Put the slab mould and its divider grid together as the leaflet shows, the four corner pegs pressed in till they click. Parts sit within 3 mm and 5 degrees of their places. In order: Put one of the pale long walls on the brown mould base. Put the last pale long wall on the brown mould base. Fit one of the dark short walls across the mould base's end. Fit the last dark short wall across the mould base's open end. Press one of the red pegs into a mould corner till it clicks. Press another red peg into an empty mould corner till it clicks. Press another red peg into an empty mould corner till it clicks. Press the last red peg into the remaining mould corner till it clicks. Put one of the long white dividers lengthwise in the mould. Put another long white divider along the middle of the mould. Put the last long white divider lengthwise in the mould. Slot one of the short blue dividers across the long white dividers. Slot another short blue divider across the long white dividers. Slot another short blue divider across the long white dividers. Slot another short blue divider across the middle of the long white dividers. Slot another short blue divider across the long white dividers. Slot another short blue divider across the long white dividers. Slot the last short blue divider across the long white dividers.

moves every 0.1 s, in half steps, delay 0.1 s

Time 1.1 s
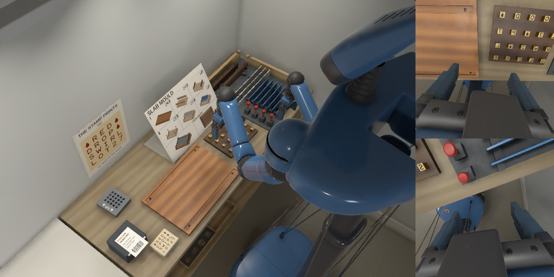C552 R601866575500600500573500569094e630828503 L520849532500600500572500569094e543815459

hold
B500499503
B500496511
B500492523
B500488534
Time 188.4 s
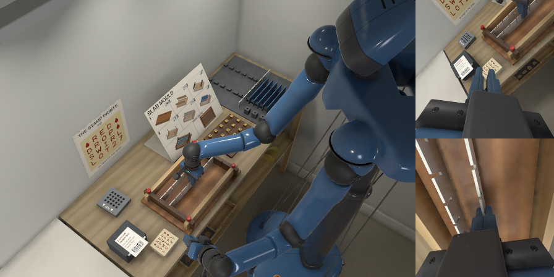C552 R486885487500600500580500441012e563820508 L483835398453557567583555512010e577826397

R500496500
R500474500
R500452503
R507442515
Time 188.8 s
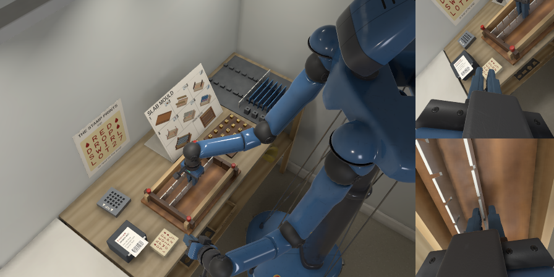C552 R486881487500600500580500441016e563820508 L483835398453557567583555512010e577826397

R518442532
R532462559
R542488582
R548500592
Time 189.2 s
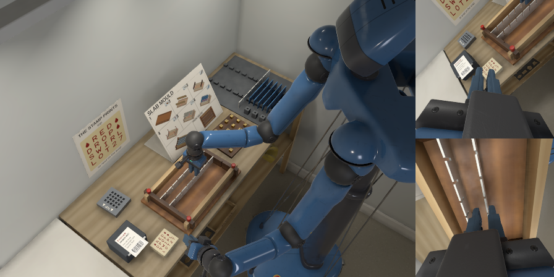C552 R490871494500600500580500441016e567822511 L483835398453557568583555512010e577826397

R549502594
R549502594
R548502592
R548500592
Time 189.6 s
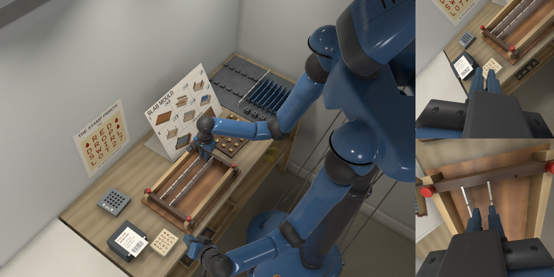C552 R502872517500600500580500441016e582828519 L483835398453557567583555512010e577826397

R548500592
R549502594
R548502595
R547502593
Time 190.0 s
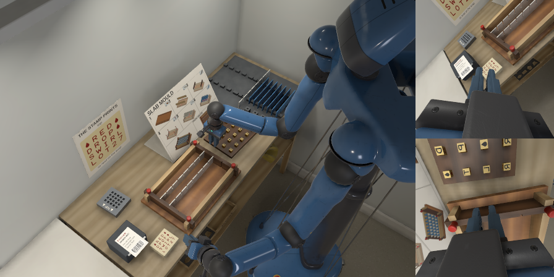C552 R513872537500600499580500441016e591829522 L483835398453557568583555512010e577826397

R547502593
R548502592
R548500592
R548500595
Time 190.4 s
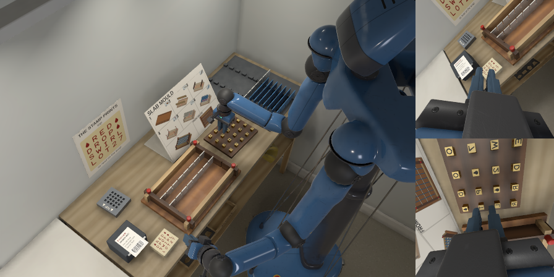C552 R524872558500600499580500441016e595830524 L483835398453557567583555512010e577826397

R548500595
R547502593
R548502595
R548500595
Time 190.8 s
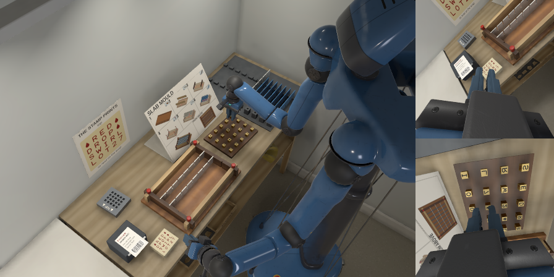C552 R535872578500600499580500441016e594829528 L483835398453557567583555512010e577826397

R548500595
R546500596
R548500595
R547500593
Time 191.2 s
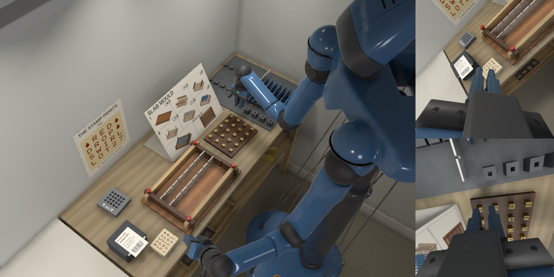C552 R546872599499600500580500441016e592828536 L483835398453557567583555512010e577826397

R548502595
R548500595
R548500595
R548500595
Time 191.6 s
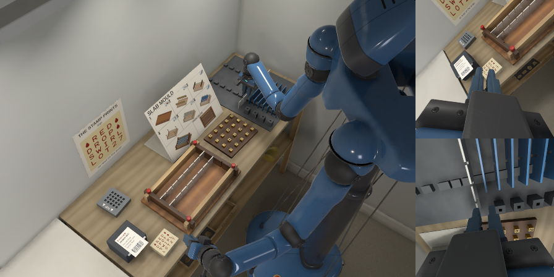C552 R557873619500600500580500441016e590824549 L483835398453557567583555512010e577826397

R545500592
R539504581
R535510567
R521514542
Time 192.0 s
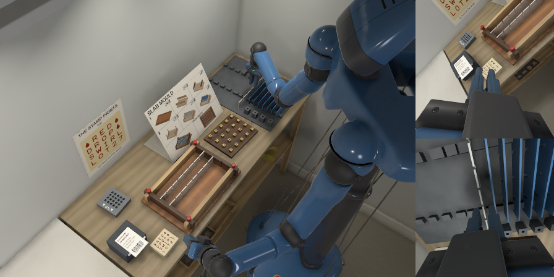C552 R567874638500600499580500441016e591818563 L483835398453557567583555512010e577826397

R508516519
R502510506
hold
R500500500
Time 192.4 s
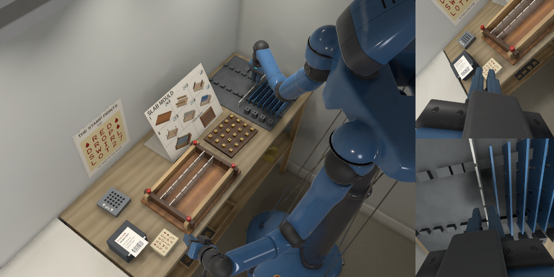C552 R569877642500600500580500441016e591817565 L483835398453557567583555512010e577826397

hold
R500502500
R500516500
R500532500
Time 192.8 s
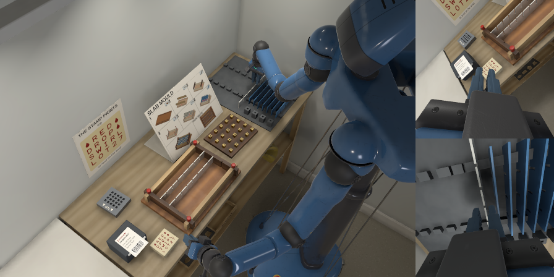C552 R569877642500600500580500441016e591817565 L483835398453557567583555512010e577826397

R500542500
R500544500
R500534500
R500520500
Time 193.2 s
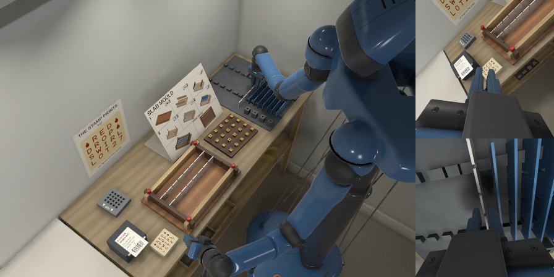C552 R569887642500600500580500441016e590816566 L483835398453557567583555512010e577826397

R500510500
hold
hold
hold
hold
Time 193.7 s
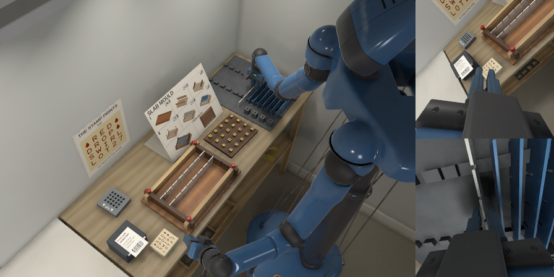C552 R569889642500600500580500441016e590816566 L483835398453557567583555512010e577826397

R500500500500500500484
hold
hold
hold
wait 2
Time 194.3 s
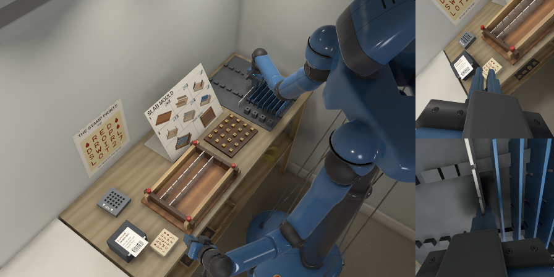C552 R569889642500600500580500441004e590816566 L483835398453557567583555512010e577826397

R500486500
R500466500
R500442497
R499418496
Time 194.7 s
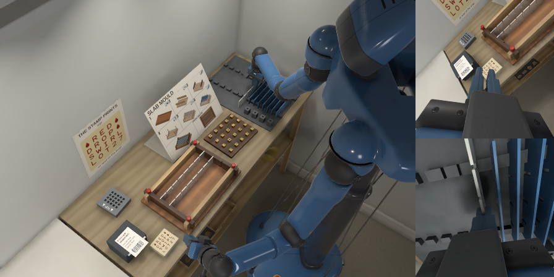C552 R569884642500600500580500441003e591817565 L483835398453557567583555512010e577826397

R491422476
R477450446500500500500
R466476419
R461490406501500502500
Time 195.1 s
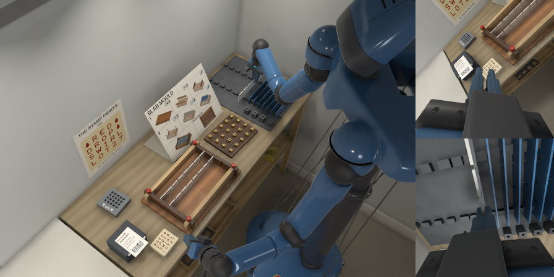C552 R566870634500600501580501441003e591822556 L483835398453557567583555512010e577826397

R457496401
R457500399
R457500399500498503500
R458500400
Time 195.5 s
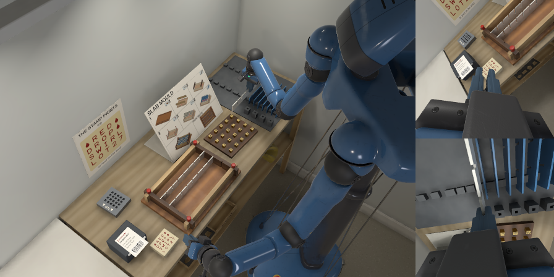C552 R556869613499600502581502441003e592827540 L483835398453557567583555512010e577826397

R458500400500500503500
R458500400
R456500400501500502500
R456498400
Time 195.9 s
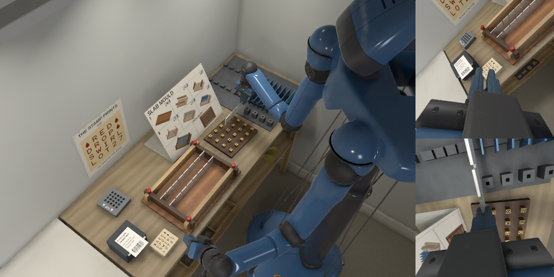C552 R546868591497600504581504441003e597830527 L483835398453557567583555512010e577826397

R458498400500500503500
R458500400500500503500
R457500401
R457500401500500503500
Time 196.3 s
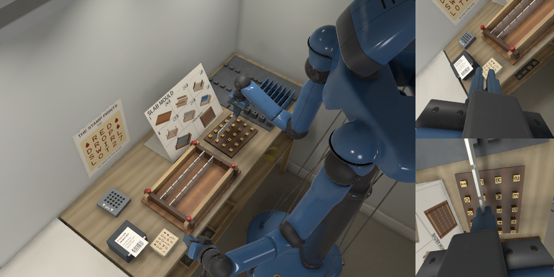C552 R537868569496600505581506441003e602830520 L483835398453557567583555512010e577826397

R457500401
R457498399501500502500
R457498399501500502500
R457500399500500503500
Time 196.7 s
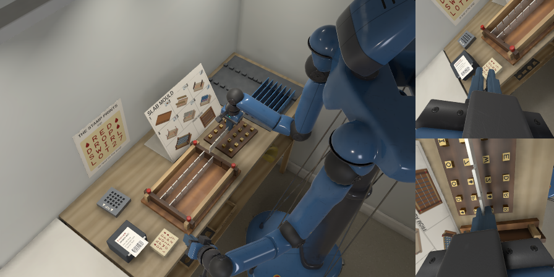C552 R528868550496600506580507441003e603830519 L483835398453557567583555512010e577826397

R457500401
R456498400500498503500
R456498400
R456498400500500503500
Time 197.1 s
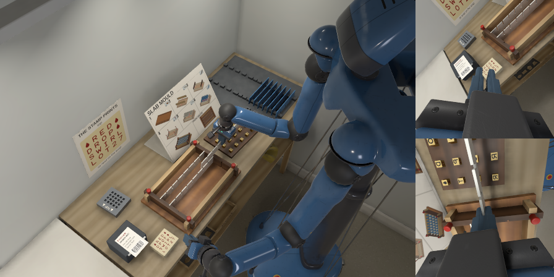C552 R517867525494600507581509442003e596830519 L483835398453557567583555512010e577826397

R457498399
R457498399501500502500
R456498400
R456498400500500503500
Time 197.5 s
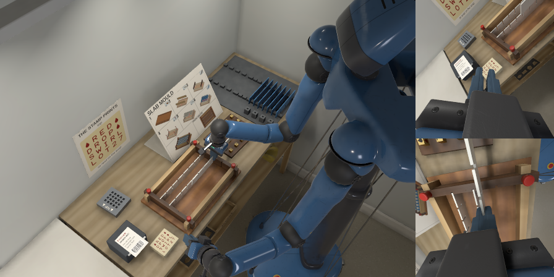C552 R507867503493599509580511441003e585828515 L483835398453557567583555512010e577826397

R459500404500500503500
R463502412
R471506431
R481514457
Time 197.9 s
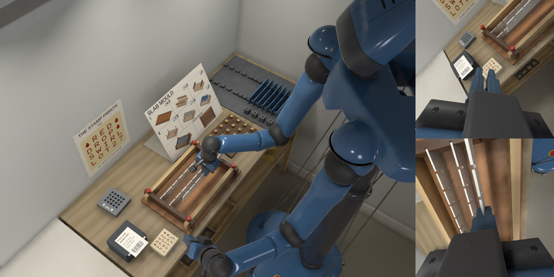C552 R498867483492599509580512441003e575825507 L483835398453557567583555512010e577826397

R491516479
R498510494
R500504500501500502500
hold
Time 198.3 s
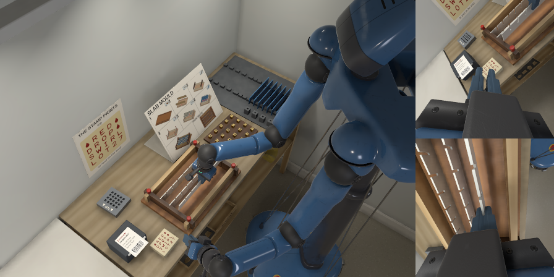C552 R496870479492599509580512441003e574824506 L483835398453557567583555512010e577826397

hold
hold
R500504500
R500510500
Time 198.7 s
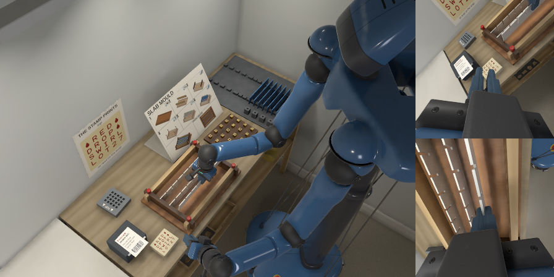C552 R496871479491599510580513441003e574824506 L483835398453557567583555512010e577826397

R502510499
R502506499
R502504499500498500500
R502502499
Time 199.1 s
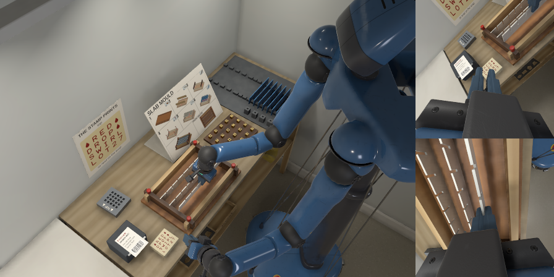C552 R496872479491599510580513441003e574824506 L483835398453557567583555512010e577826397

R502502499500498500500
hold
R500502497
R499502496
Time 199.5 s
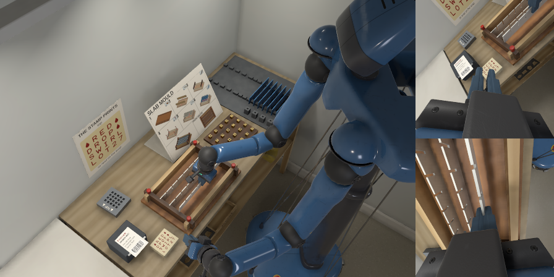C552 R497873479491599509581513442003e574824506 L483835398453557567583555512010e577826397

hold
R499502498497500500500
R500502500
R502500499498500501500
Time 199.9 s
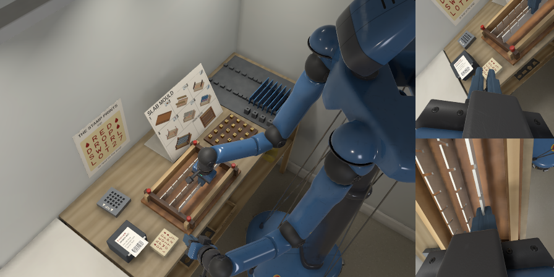C552 R496874479491599508580512442003e574824506 L483835398453557567583555512010e577826397

R504500499498502501500
R503500500496502498500
R501502502494500492500
R500502503491500489500
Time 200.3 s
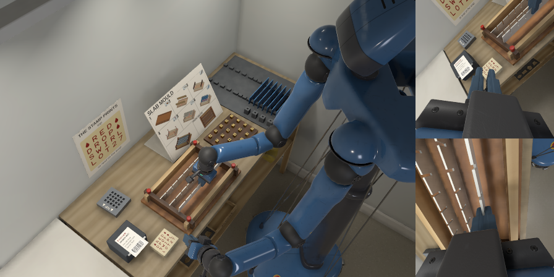C552 R496874479492599507580510441003e573824507 L483835398453557567583555512010e577826397

R498504501491498489500
R498504501492498491500
R498502501495500494500
hold
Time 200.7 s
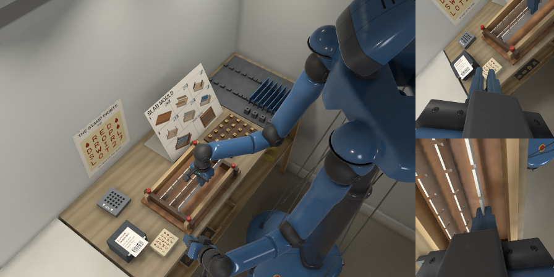C552 R496875479500600501581500441003e570823507 L483835398453557567583555512010e577826397

hold
hold
hold
R500512500
R500524500
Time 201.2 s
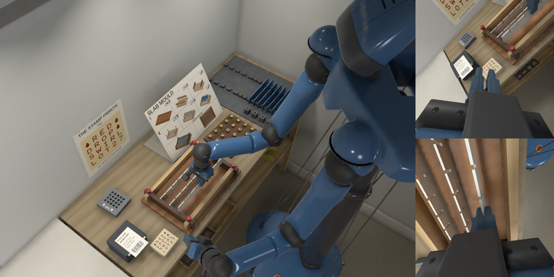C552 R496875479500600500581500441003e570823507 L483835398453557567583555512010e577826397

R502530499
R502532499
R501528502
R501522502
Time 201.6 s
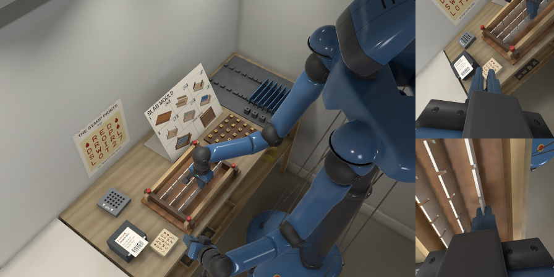C552 R496882479501600501581500441003e571823507 L483835398453557567583555512010e577826397

R500514500
R502508499
hold
hold
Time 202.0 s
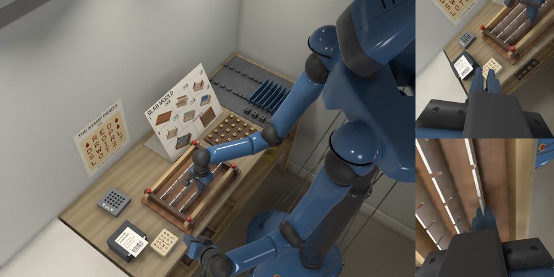C552 R496885479500600500581500441003e571823507 L483835398453557567583555512010e577826397

R500502500500500500513
hold
hold
hold
R500494500
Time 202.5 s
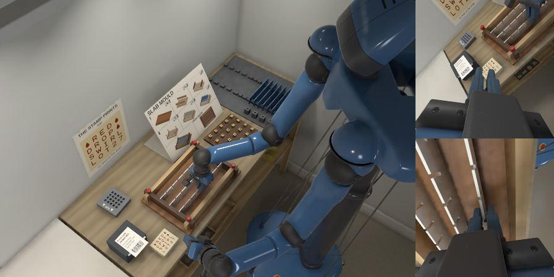C552 R496886479500600500581500441016e571823507 L483835398453557567583555512010e577826397

R500474500
R503452503
R508440517
R516442533
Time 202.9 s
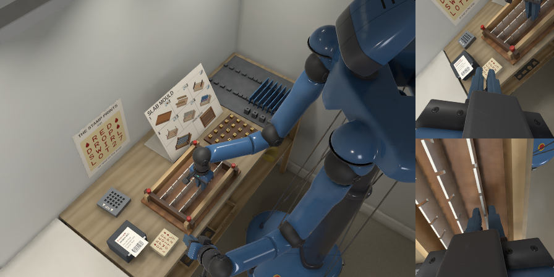C552 R496878480500600500581500441016e572824508 L483835398453557567583555512010e577826397

R530464560
R540488586
R543500596
R545502597
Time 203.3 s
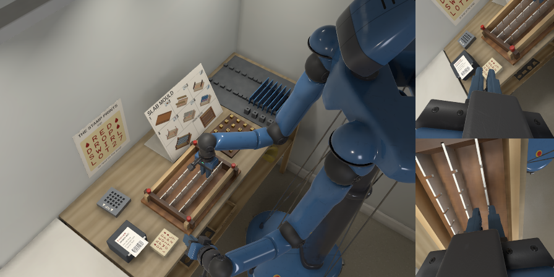C552 R504872494500600500580500441016e582827514 L483835398453557568583555512010e577826397

R545502597
R546502596
R545502595
R543502596
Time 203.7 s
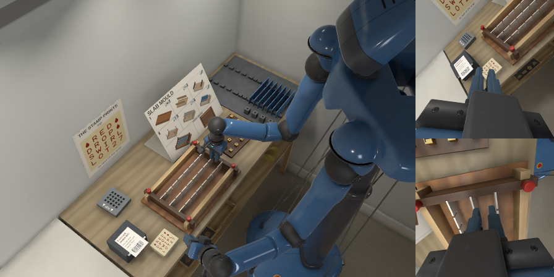C552 R514872516500600499581500441016e593830519 L483835398453557568583555512010e577826397

R545502597
R545502597
R545502597
R545500597
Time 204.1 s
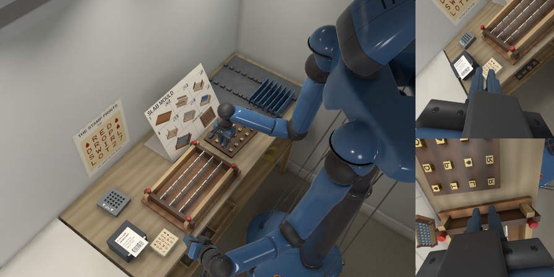C552 R524872537500600499581500441016e601830520 L483835398453557567583555512010e577826397

R545502597
R545502597
R545502597
R545500597
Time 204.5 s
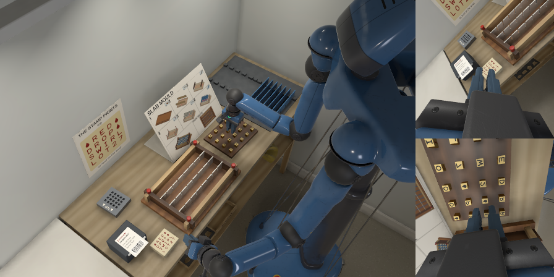C552 R533872555500600499581500441016e602830520 L483835398453557567583555512010e577826397

R545500597
R546502599
R545502597
R543500599
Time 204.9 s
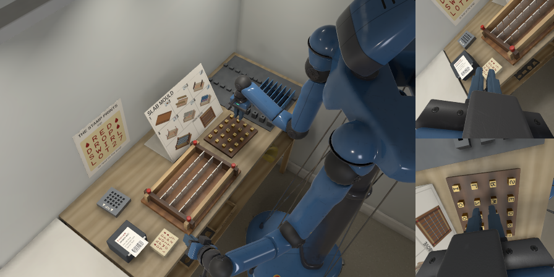C552 R545873579500600499581500441016e599830524 L483835398453557567583555512010e577826397

R543500599
R544502600
R546502599
R545500597
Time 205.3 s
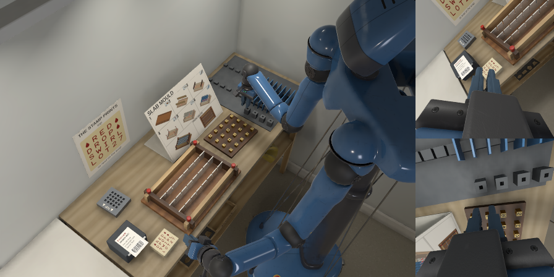C552 R555873600500600499581500441016e595829535 L483835398453557567583555512010e577826397

R545500597
R543500596
R539504587
R532510572
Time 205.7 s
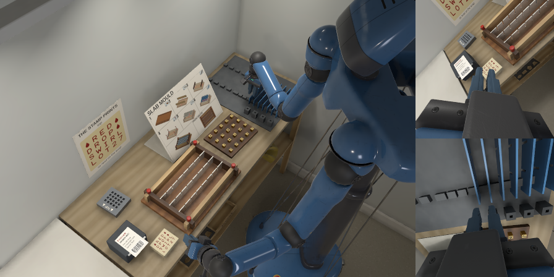C552 R564873619500600499581500441016e593826546 L483835398453557567583555512010e577826397

R521516545
R509518521
R502510506
hold
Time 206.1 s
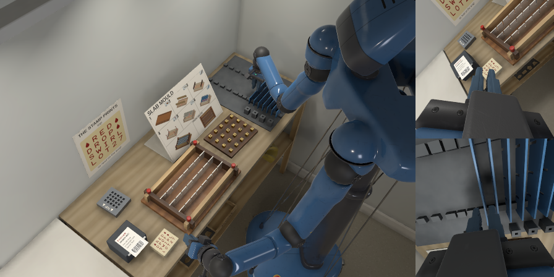C552 R569877630500600500581500441016e593823554 L483835398453557567583555512010e577826397

hold
R500500500
R501502502
R508514509
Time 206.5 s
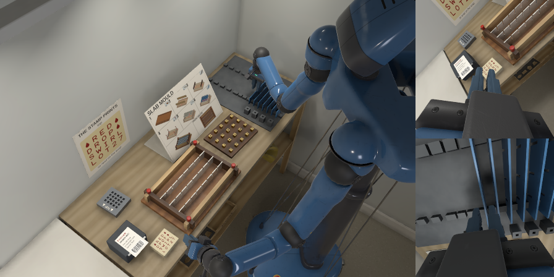C552 R569877630500600500581500441016e593823553 L483835398453557567583555512010e577826397

R512530518
R511542517
R508546509
R504536505
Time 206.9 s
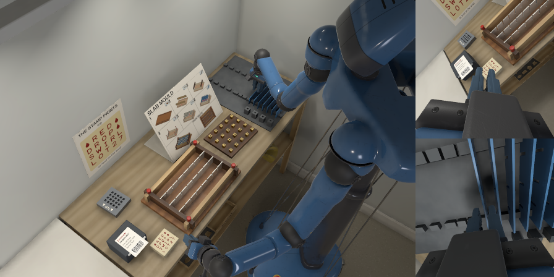C552 R571884633500600500580500441016e593822556 L483835398453557567583555512010e577826397

R501522502
R500510500
hold
hold
